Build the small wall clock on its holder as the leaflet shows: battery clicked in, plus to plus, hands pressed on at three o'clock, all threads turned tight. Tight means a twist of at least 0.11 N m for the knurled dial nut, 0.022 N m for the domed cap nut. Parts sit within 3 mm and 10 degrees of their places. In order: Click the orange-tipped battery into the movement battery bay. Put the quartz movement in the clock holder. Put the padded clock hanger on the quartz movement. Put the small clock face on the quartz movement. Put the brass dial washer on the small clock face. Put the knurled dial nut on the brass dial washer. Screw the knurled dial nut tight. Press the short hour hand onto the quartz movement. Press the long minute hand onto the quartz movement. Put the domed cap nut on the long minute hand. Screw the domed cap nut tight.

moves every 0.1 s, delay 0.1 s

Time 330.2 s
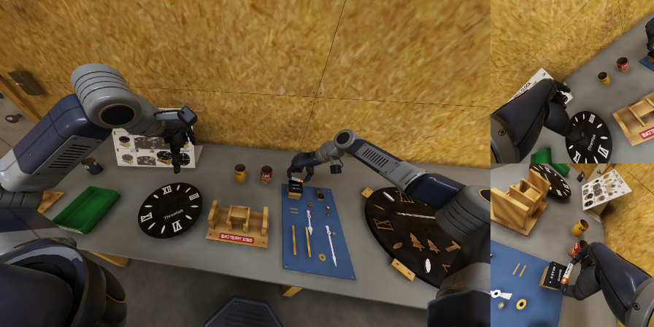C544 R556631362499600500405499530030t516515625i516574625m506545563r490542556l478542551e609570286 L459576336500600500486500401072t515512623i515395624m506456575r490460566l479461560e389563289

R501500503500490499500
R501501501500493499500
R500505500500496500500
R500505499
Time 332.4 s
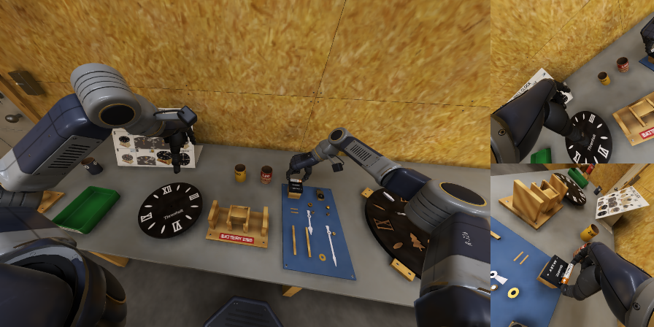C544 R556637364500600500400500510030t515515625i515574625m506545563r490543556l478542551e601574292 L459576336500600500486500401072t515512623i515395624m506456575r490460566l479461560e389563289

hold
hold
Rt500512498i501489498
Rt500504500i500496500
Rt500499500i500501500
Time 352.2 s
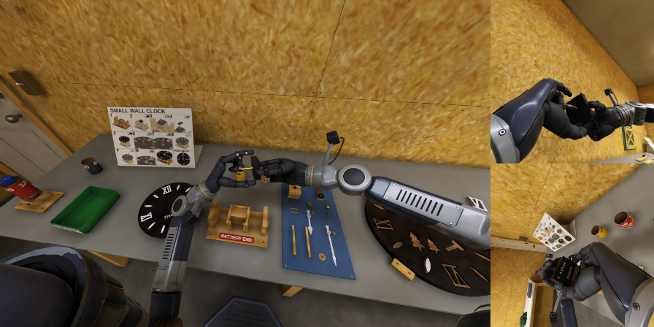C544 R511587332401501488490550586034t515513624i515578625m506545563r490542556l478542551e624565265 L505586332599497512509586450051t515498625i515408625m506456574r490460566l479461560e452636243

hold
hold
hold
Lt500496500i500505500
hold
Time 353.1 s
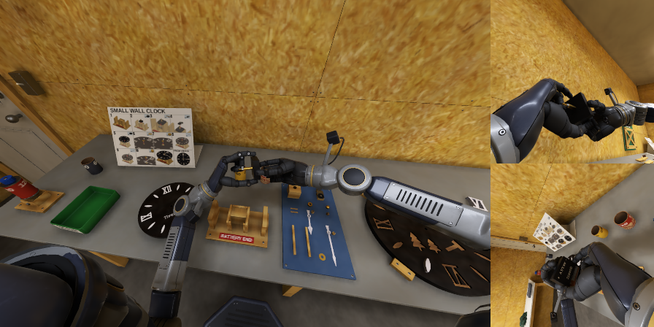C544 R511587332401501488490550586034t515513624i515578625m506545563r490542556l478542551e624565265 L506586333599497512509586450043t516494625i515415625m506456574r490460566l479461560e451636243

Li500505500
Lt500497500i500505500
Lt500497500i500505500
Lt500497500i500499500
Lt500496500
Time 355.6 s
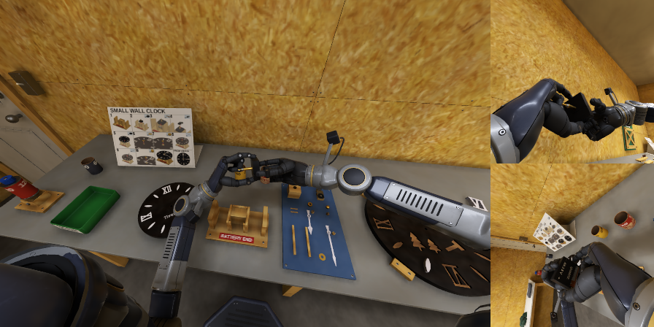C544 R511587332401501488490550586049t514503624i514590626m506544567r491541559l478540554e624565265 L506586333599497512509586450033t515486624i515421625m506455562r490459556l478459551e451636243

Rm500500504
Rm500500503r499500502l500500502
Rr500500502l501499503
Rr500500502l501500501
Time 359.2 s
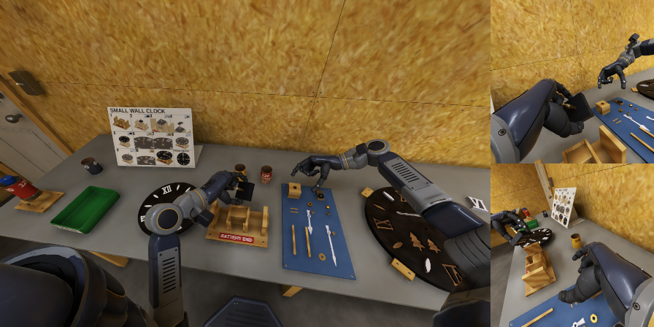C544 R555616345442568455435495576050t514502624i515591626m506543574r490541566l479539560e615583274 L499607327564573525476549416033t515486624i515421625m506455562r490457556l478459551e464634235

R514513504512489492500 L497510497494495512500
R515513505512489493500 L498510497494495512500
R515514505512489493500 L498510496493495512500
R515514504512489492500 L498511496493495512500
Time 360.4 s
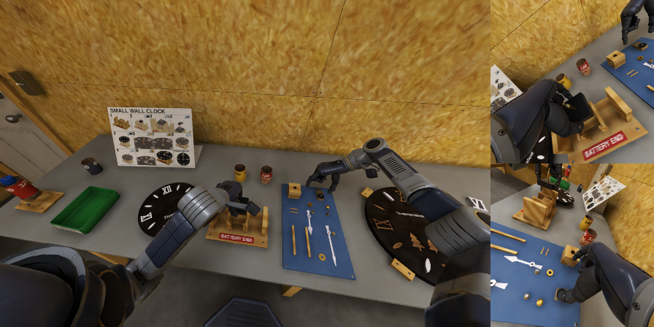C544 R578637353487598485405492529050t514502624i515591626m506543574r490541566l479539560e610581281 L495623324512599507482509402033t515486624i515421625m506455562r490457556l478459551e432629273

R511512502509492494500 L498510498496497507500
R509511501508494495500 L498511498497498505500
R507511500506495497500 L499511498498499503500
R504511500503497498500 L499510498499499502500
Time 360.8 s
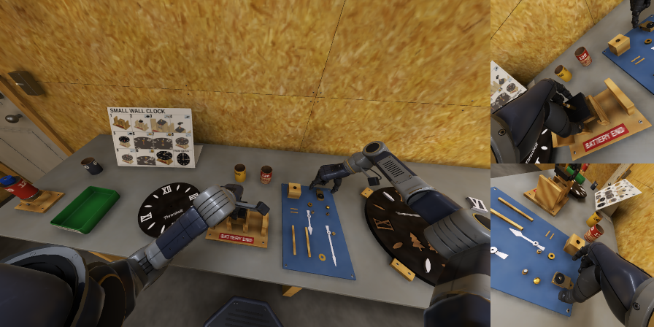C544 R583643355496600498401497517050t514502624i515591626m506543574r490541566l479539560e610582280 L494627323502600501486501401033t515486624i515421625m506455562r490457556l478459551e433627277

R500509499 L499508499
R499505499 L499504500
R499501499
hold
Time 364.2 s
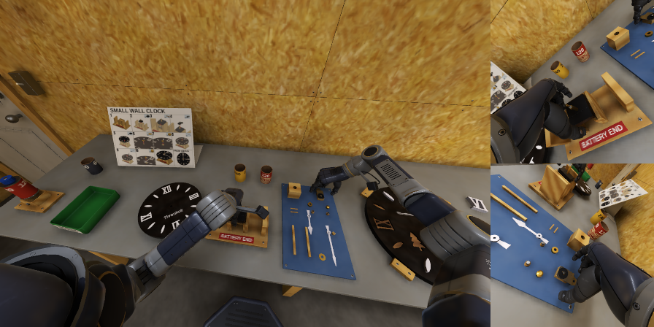C544 R585647356498600500401498514050t514502624i515591626m506543574r490541566l479539560e610584280 L494631323502600500486500401049t515497624i515410626m506456574r490459566l479461560e433629274

L500469499
L500473499e503481533
L499482499e498482525
L498492499
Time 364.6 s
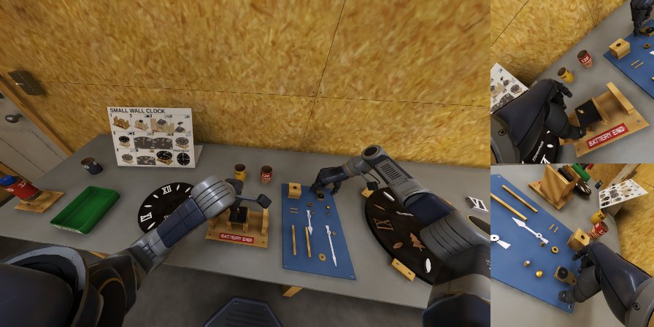C544 R585647356498600500401498514050t514502624i515591626m506543574r490541566l479539560e609584280 L494619323502600500486500401049t515497624i515410626m506456574r490459566l479461560e435622288

hold
hold
hold
Ri500501500
Rt501497500i500505500
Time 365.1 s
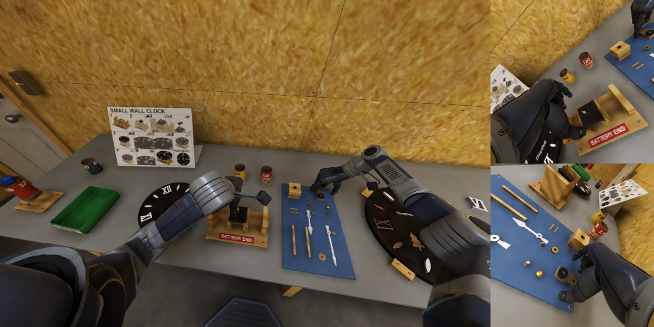C544 R585647356498600500401498514050t514502624i515591626m506543574r490541566l479539560e610584280 L494617323502600500486500401049t515497624i515410626m506456574r490459566l479461560e434620291

Rt501492500i500510499
Rt501488499i500512498
Rt500489498i500509498
Rt500493499i500505499
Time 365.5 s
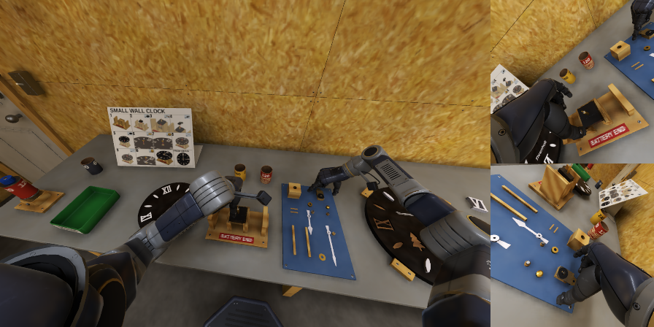C544 R585647356498600500401498514065t515492624i515602624m506543574r490541566l479539560e610584280 L494617323502600500486500401049t515497624i515410626m506456574r490459566l479461560e434620291

hold
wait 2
Li500499500
Lt500503500i500496500
Lt500508500i500490500
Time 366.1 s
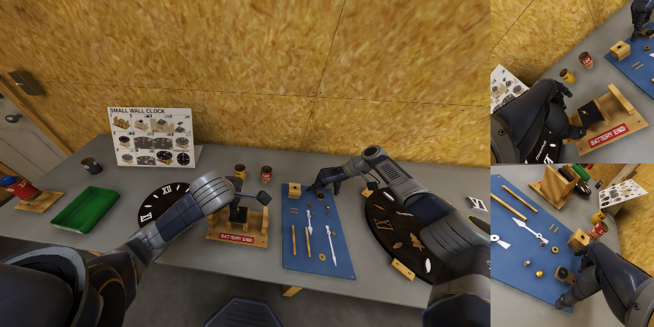C544 R585647356498600500401498514072t515487623i515605624m506543574r490541566l479539560e610584280 L494617323502600500486500401050t515497624i515409626m506456574r490459566l479461560e434620291

Lt500513499i500487498
Lt500512499i500490498
hold
hold
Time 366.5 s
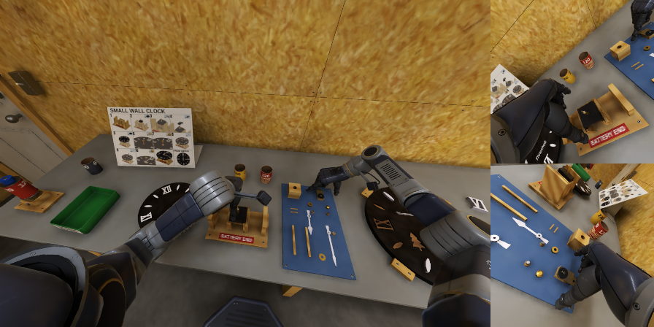C544 R585647356498600500401498514072t515487623i515605624m506543574r490541566l479539560e610584280 L494617323502600500486500401069t515511623i515398625m506456574r490459566l479461560e434620291

hold
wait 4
Rt500507502i500498501 L493500498500502500500t500494502i500503501
Rt500516502i500490502 L485501496500504500500t500491501i500505501
Rt500516500i500489502 L477502495500506500500t500492501i500505501
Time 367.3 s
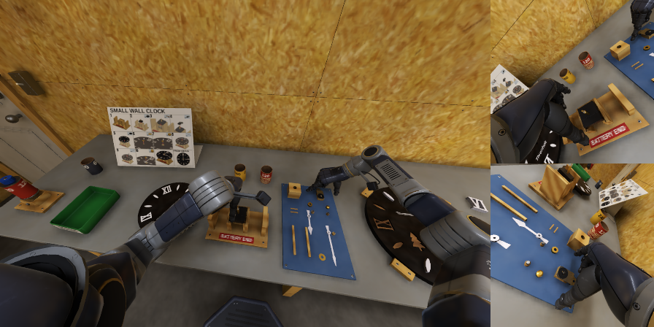C544 R585647355498600500401498514071t515488623i515605624m506543574r490541566l479539560e609584280 L493617323502600500485500401069t515511623i515398625m506456574r490459566l479461560e433620290

Rt500511497i500488500 L471502494500508500500i500504500
Rt500507492 L466503493500510500500t500496500i500504500
Rt501510485i500498498 L462503492500512500500t500495500
R499499499t501510485i500494489 L460503492500512500500i500504500e487510457
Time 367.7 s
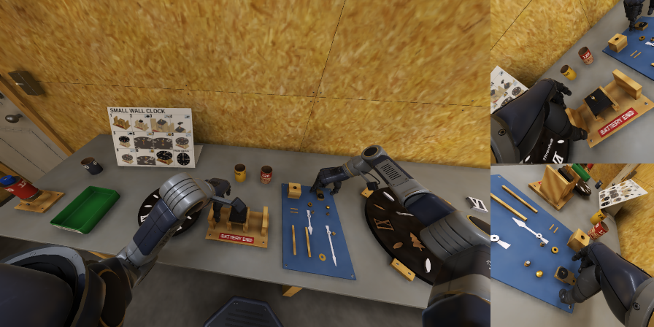C544 R585647355498600500401498514045t515506622i515589626m506543574r490541566l479539560e610584280 L481618321501600499473500404058t515503624i515404626m506456574r490459566l479461560e426625277

Rt501510489i501489482 L460503493500512501500t500496500i500503500e492507460
Rt500505495i501490483 L460504493500512501500t500496497i500503500e499507463
Ri501493491 L459504492500512500500t500495496i500503498
Rt499501500 L461504492500511500500t500495493i500503497
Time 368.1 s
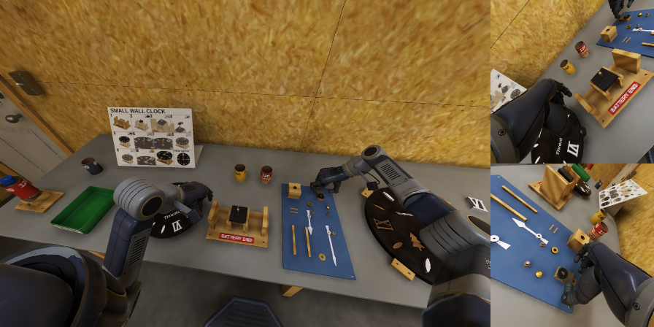C544 R585647356498600500401498514028t517518607i516578610m506543574r490541566l479539560e610584280 L464620318501600499456500410049t515497624i515408626m506456574r490459566l479461560e423630258

Rt500503500i500499500 L464503493500511501500t500497494i500505493
Rt500506499i500497499m500500498r500500498l500500498 L468503494500510501500t500496493i500504492
R499499499500499500500t501500500i500499500m500501500r500499500l501500500 L471503494500509501500t500495491i500504493
Rt500498500 L475503495500507501500t500494491i500504492
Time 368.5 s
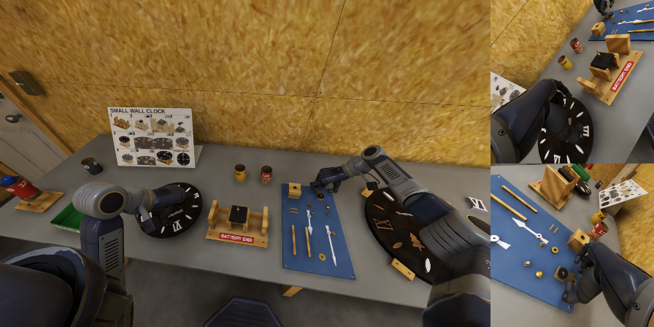C544 R585647356498600500401498514023t516521606i516575608m506543574r490541566l479539559e610584280 L448621315501600500442500419040t516491616i515415619m506456574r490459566l479461560e424631250

Rm500500501r500500501l500500501 L479502496500506500500t500494493i500504493
L483501496500505500500t501495496i501504492
L487501496500504500500t501496498i501504495
L492500498t501495499i501505498
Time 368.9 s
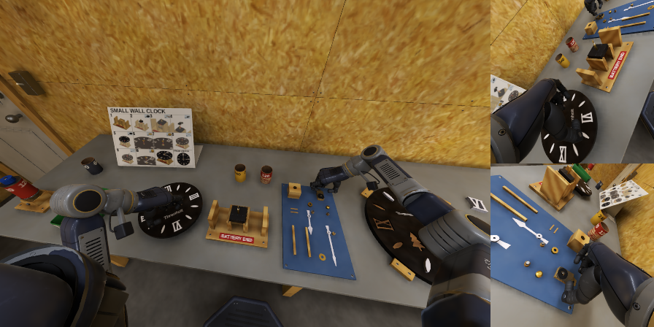C544 R585647356498600500401498513025t516519606i516574608m506544574r490540566l479539560e609584281 L439622313501600500434500425030t516483607i515420610m506456574r490459566l479461560e422630248

Lt500496500i500505500
L500500499t500496500i500505500
Li500505500
Li501505500
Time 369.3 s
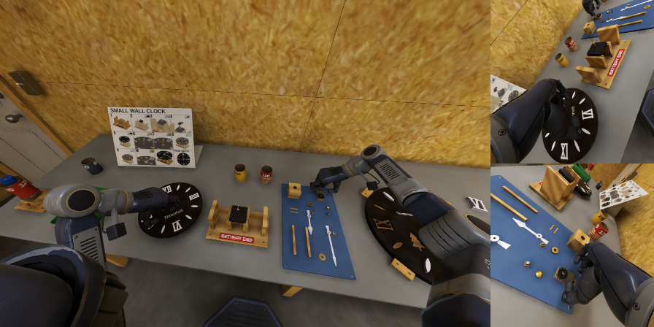C544 R585647356498600500401498513025t516519606i516574608m506543574r490540566l478539560e609584281 L437623313501600500433500426022t516478606i516426608m506456574r490459566l479461560e421630247

R500500499 Li500505500
R500505500 Lt500499500i500505500
R499510500 Lt501497500i501505500
R499513500 Lt501496500i501505500
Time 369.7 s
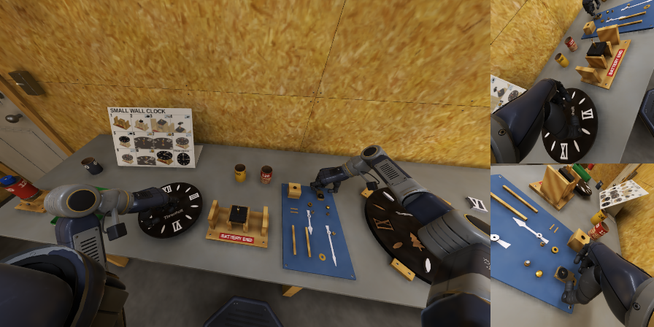C544 R585648356498600500401498513025t516519606i516574608m506543574r490540566l478539560e609584281 L437623313501600500433500426018t517477606i517432608m506456574r490459566l479461560e421630247

R500513499 Lt501496500i501505500
R500510499 Lt500497500i500505500
R500506499 Lt500497500i500505500
Re499497503 Lt500497500i500505500
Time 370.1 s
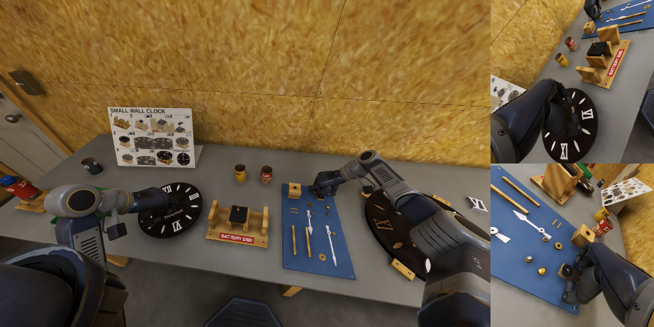C544 R585654356498600500401498513025t516519606i516574608m506543574r490540566l478539560e607587282 L437623313501600500433500426010t517472606i518438608m506456574r490459566l479461560e421630247

Lt500496500i500505500
R500499499 Lt500496500i500505500
Lt500496500i501505500
Rt501504500i501496500 Lt500496500i501505500
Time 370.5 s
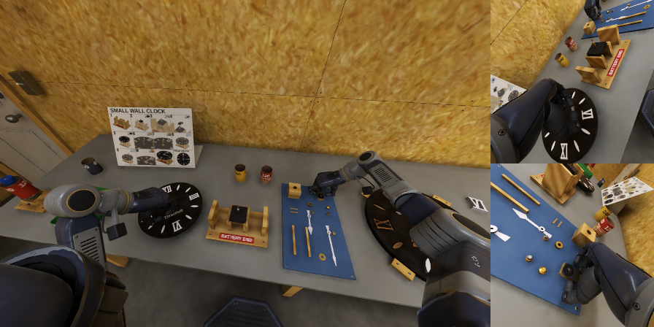C544 R585654356498600500401498513025t516519606i516574608m506543574r490540566l478539560e607586282 L437623313501600500433500426003t517468607i518444608m506456574r490459566l479461560e421630247

Rt501505500i501495500 Lt500496500
Ri500495500 Lt500496500i500503500
Rt500502500i500495500 Lt500496500
Rt500502500i500495500 Lt500497500
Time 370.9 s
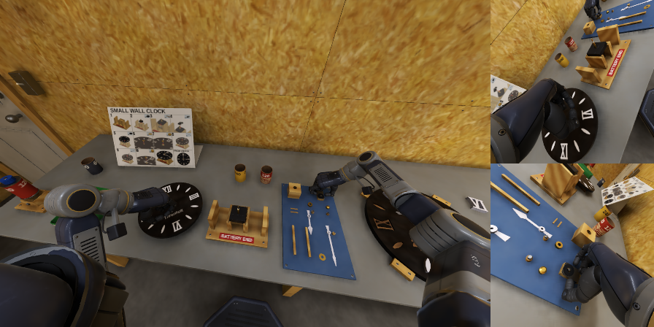C544 R585654356498600500401498513018t517523606i517570608m506543574r490540566l478539560e607586282 L437623313501600500433500426000t517464607i519448608m506456574r490459566l479461560e421630247

Rt500502500i501495500 Lt500496499
Rt500503500i500495500 Lt500495499
Rt501504500i501495500 Lt501496497i501505497l500500499
Rt500500499i500499499 Lt501498499i501503498m500500497r500500497l501500497
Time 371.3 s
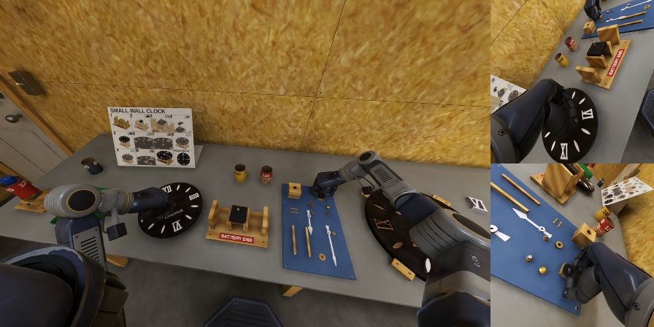C544 R585654356498600500401498513013t517525607i518564608m507543574r490540566l478539560e607586282 L437623313501600500433500426000t517460607i519448609m506456574r490459566l479461560e421630247

Rt500502499i501497498m500500499r500500499l500500499
Rt500503499m500500497r500500497l501500497 Lt500498499m500500497
Rt500504499i501495498 Lm500500497r500500497l500499498
Rm500500497r500500497
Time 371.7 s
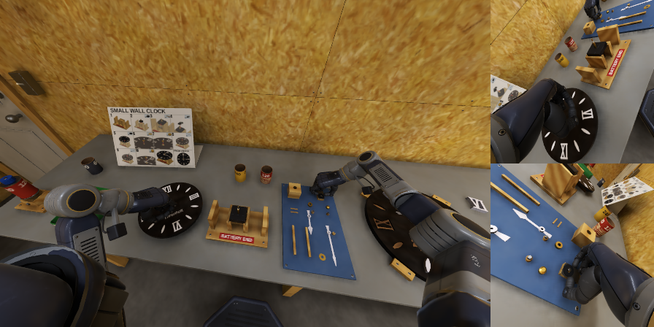C544 R585654356498600500401498513012t517526606i518564608m507543573r490540565l479539559e607586282 L437623313501600500433500426000t518460606i520449608m506456571r490460563l479461557e421630247

R499500499m500500497r500500497l500501498 Lr500499498
Rm500500497 Lt500499499m500500499
hold
R499497499m500501498r499501499l500501499
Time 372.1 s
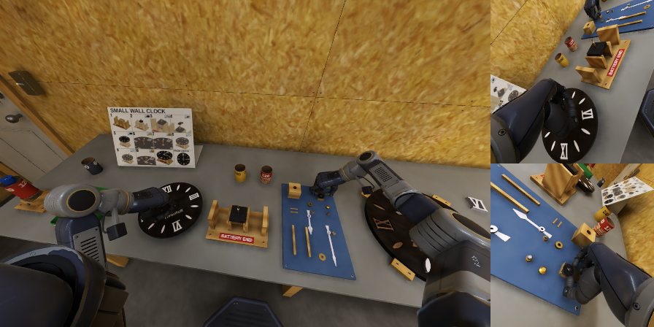C544 R585654356498600500401498513012t517527607i518565608m507543569r491540561l479540556e607586283 L437623313501600500433500426000t517460606i520449608m506456569r490459561l479460555e421630247

R499494499
R500491499
R499489498
R494486497
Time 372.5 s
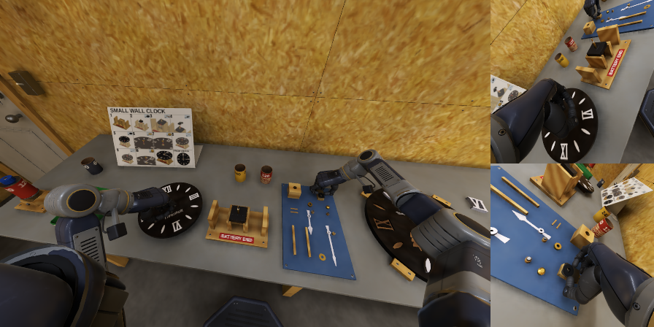C544 R585652356498600500401498513012t517527607i518564608m507544567r490541560l478541555e607585282 L437623313501600500433500426000t517461606i520449608m506456568r491459561l479460555e421630247

R488482495
R476480491
R465480487e510495490
R457482485e508495492 Le495498499
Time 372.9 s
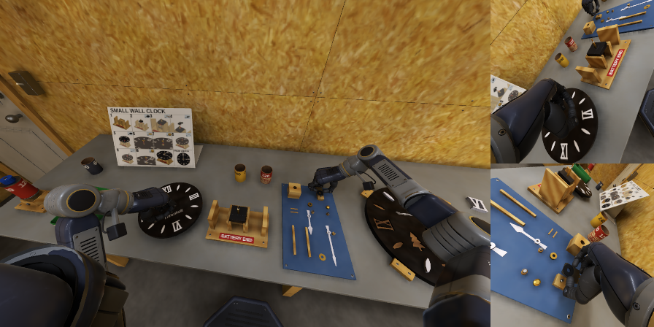C544 R579645354498600500401498513012t517527607i518564608m507544567r490541560l478541555e611584279 L437623313501600500433500426000t517461606i520449608m506456568r490459561l479460555e421630247

R452484483e505497495
R450485482e502498498 Li500501499
R450485483e499497503
R451486483e497497506
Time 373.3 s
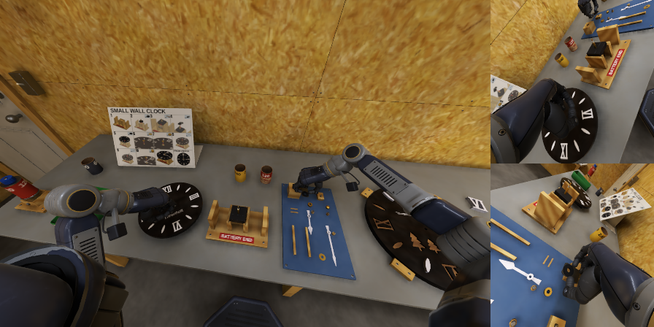C544 R559638347498600500401498513012t517527607i518564608m507544567r490541560l478541555e614582276 L437623313501600500433500426000t517461606i520449608m506456568r490459561l479460555e421629247

R451486483e495494510
R451485483e493493512 Li500502499
R451485483e491492514
R451485482499500500500e488491517
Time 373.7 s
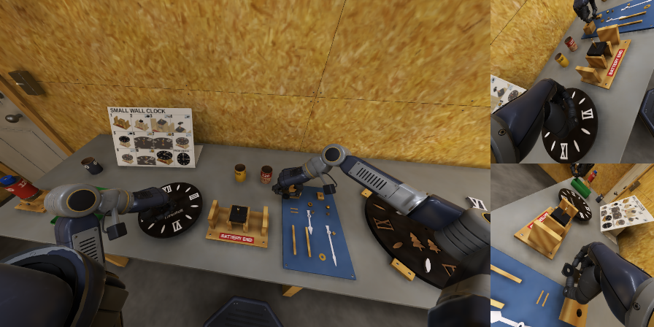C544 R537632340498600500401498513012t517527607i518564608m507544567r490541560l478541555e612579280 L437623313501600500433500426000t517461606i519449608m506456568r490459561l479460555e420629247

R452485482e485489520
R453486483e483490520
R455487484500501501500e481489520
R459488486
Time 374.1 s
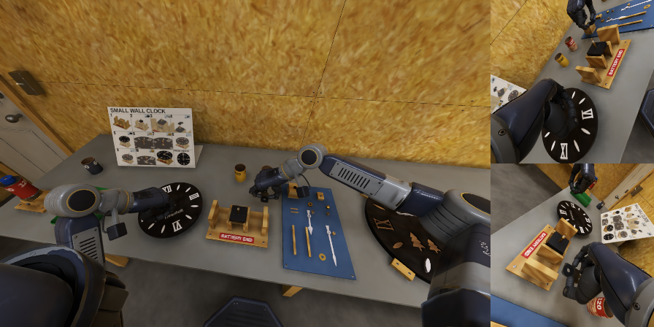C544 R516626333499600499401499513012t517527607i518564608m507544567r490541560l478541555e606574288 L437623313501600500433500426000t517461606i519449608m506456568r491459561l479460555e420629247

R465489487
R471491489
R477494491
R485499493e491494507
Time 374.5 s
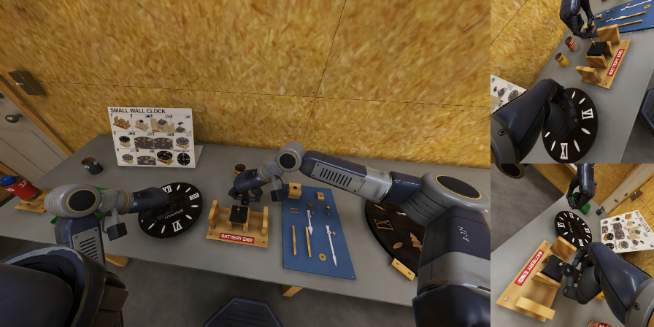C544 R500621327498600499401498514012t517527607i518564608m507544567r490541560l478541555e598571295 L437623313501600500433500426000t517461606i519449608m506456568r491459561l479460555e421629247

R492503496e494498504
hold
hold
hold
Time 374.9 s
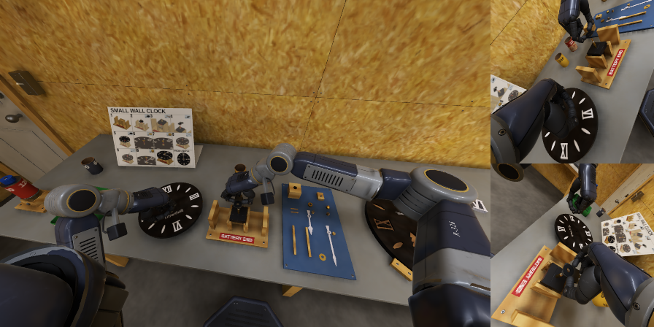C544 R495622326498600499401498514012t517527607i518564608m507544567r490541560l478541555e595570297 L437623313501600500433500426000t517461606i519449608m506456568r490459561l479460555e421629247

hold
hold
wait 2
R502500499
hold
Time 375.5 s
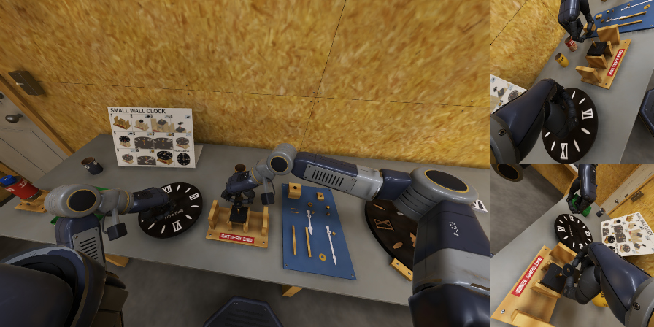C544 R495622326498600499401498514012t517527607i518564608m507544567r490541560l478541555e595570297 L437623313501600500433500426000t517461606i519449608m506456568r491459561l479460555e421629247

hold
hold
R500503498500500498500
R500507498501500496500
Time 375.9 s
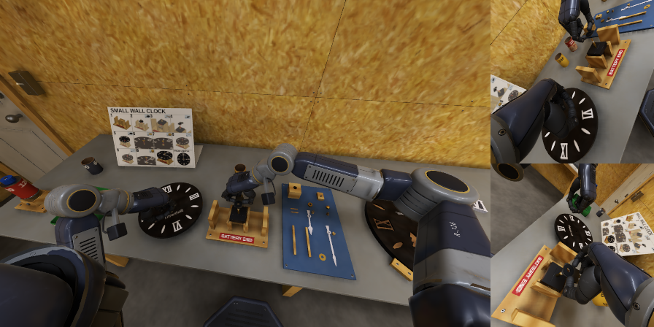C544 R496622326498600499401498514012t517527607i518564608m507544567r490541560l478541555e595570297 L437623313501600500433500426000t517461606i519449608m506456568r490459561l479460555e421629247

R500511499501500497500
R500513500501500498500
R501511499
R501508499
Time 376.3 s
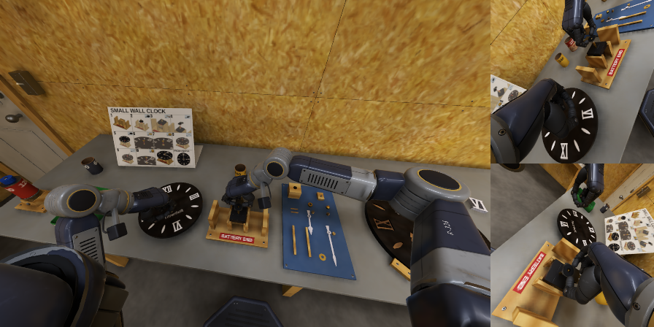C544 R496627326502600500401502514012t517527607i518564608m507544567r490541560l478541555e593570298 L437623313501600500433500426000t517461606i519449608m506456568r490459561l479460555e421629247

R501504499500500500500
hold
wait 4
R500500499
R500501499501501501500
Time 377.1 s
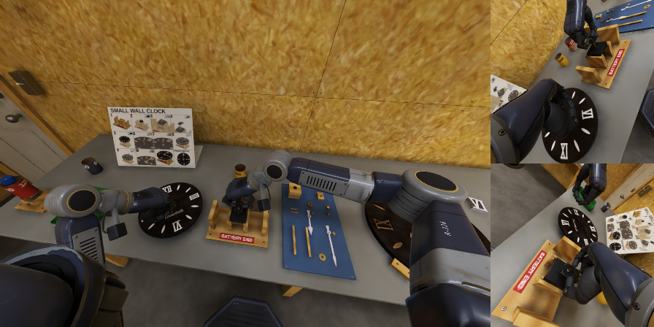C544 R496629326503600500401503514012t517527607i518564608m507544567r490541560l478541555e593572298 L437623313501600500433500426000t517461606i519449608m506456568r490459561l479460555e421629247

R500502499
R501503499
R501504499
R501505499
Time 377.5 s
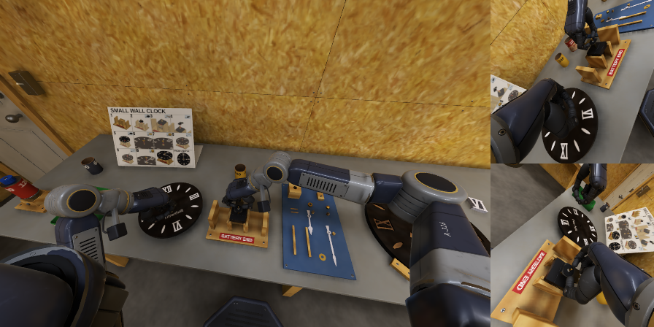C544 R496630326502600501401502515012t517527607i518564608m507544567r490541560l478541555e594572298 L437623313501600500433500426000t517461606i519449608m506456568r490459561l479460555e421629247

R500506499
R500507499e500501500
R501508498
R501508498
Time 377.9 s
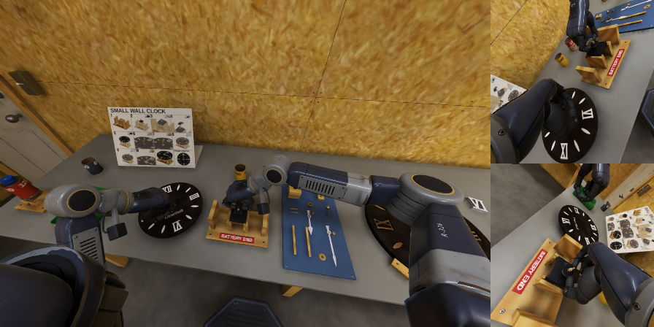C544 R496633326502600501401502515012t517527607i518564608m507544567r490541560l478541555e593573298 L437623313501600500433500426000t517461606i519449608m506456568r491459561l479460555e421629247

R500507499
R500504499
hold
R501500499
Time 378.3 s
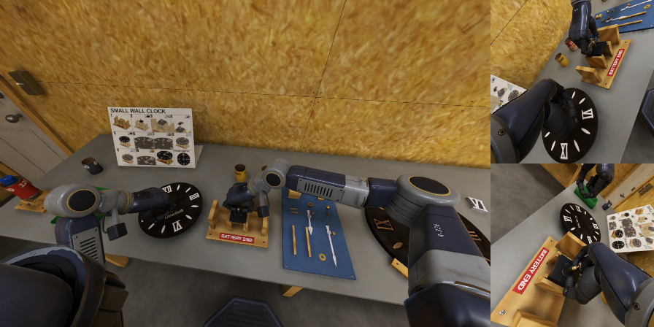C544 R495636326502600501401502515012t517527607i518564608m507544567r490541560l478541555e593575297 L437623313501600500433500426000t517461606i519449608m506456568r491459561l479460555e421629247

hold
Rt500502499i500496499
Rt500501500i500499500
Rt500499500i500501500
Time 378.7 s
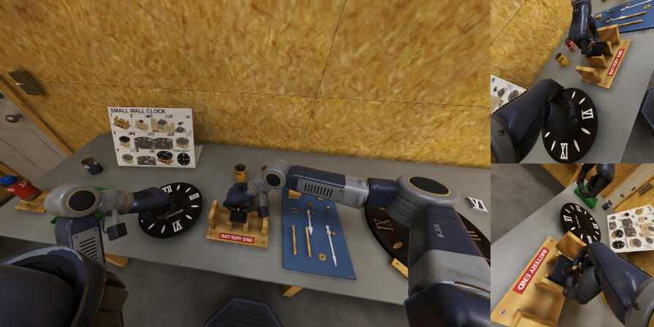C544 R496636326502600501401502515012t517527607i518564608m507544567r490541560l478541555e593575297 L437623313501600500433500426000t517461606i519449608m506456568r491459561l479460555e421629247

Rt500497500i500502500
Rt500496500i500504500
Rt500495500i500505500
Rt498491501i498512499m500499503r500500502l500500502
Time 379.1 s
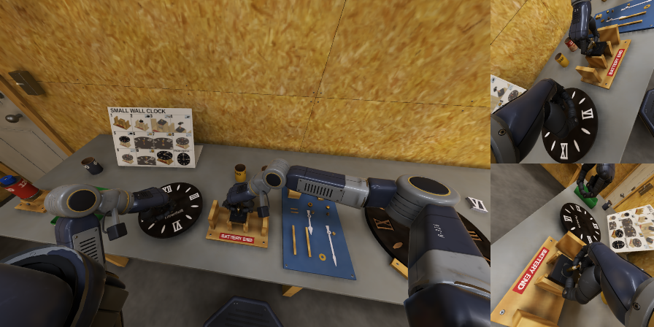C544 R496636326502600501401502515017t517524607i518567608m507544567r490541560l478541555e593575297 L437623313501600500433500426000t517461606i519449608m506456568r490459561l479460555e421629247

Rt498492500m500499505r500499503
Rm500500505
Rt500498499m500500504r500499503l500500502
Rr500500502
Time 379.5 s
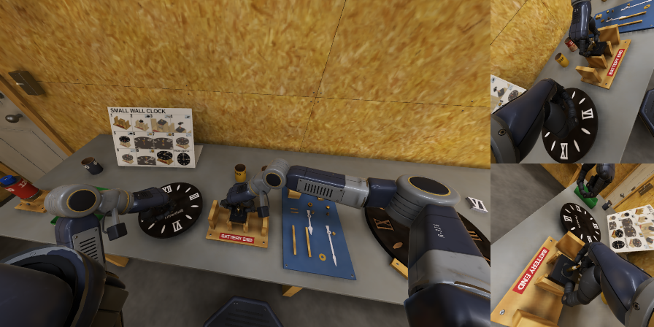C544 R496636326502600501401502515030t515516607i516578607m507544572r490540563l478541557e593575297 L437623313501600500433500426000t517461606i519449608m506456568r491459561l479460555e421629247

Rr500500502
Rm500500501l500499501
Rr500500501
hold
Rl501499501
R500498499
R500493499
R501487499
